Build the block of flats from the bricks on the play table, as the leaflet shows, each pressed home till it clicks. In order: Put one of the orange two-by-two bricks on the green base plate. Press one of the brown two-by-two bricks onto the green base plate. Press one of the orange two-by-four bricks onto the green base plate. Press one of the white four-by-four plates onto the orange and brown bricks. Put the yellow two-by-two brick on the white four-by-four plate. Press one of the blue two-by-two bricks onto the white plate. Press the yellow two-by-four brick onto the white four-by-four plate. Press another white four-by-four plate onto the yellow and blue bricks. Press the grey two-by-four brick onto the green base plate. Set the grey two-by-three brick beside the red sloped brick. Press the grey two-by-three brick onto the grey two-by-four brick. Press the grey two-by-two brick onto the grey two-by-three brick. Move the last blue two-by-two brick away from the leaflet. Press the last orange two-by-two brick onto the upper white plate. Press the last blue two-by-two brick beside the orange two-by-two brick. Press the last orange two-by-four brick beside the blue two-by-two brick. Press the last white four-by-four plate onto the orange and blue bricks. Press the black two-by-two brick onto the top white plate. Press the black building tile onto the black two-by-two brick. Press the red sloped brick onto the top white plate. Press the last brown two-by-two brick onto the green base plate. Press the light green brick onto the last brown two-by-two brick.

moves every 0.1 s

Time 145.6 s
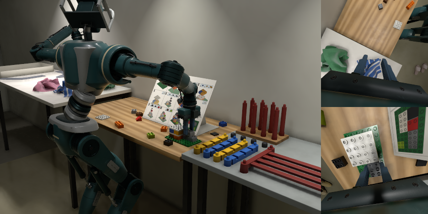C516 R533638608500600500576500565030e509554543 L373569771529594482446500416040e316554730

hold
R500501499
R501502499
R501507499
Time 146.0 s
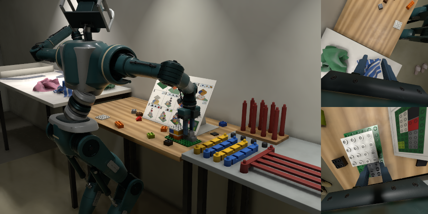C516 R533638608500600500576500565030e509554543 L373569771529594482446500416040e316554730

R500511500
R500512500
R500510500
R500506499
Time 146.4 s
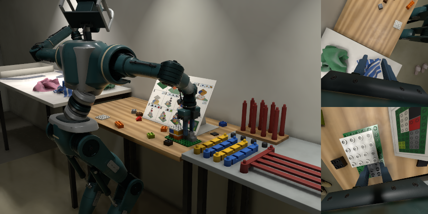C516 R533639608500600500576500565030e510554543 L372569771529594482446500416040e316554730

R500502499
R500500499
hold
hold
hold
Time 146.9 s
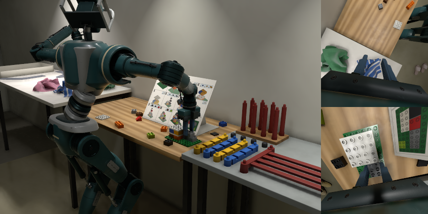C516 R533639608500600500576500565030e509554543 L373569771529594482446500416040e316554731

R500500501500500500510
hold
hold
hold
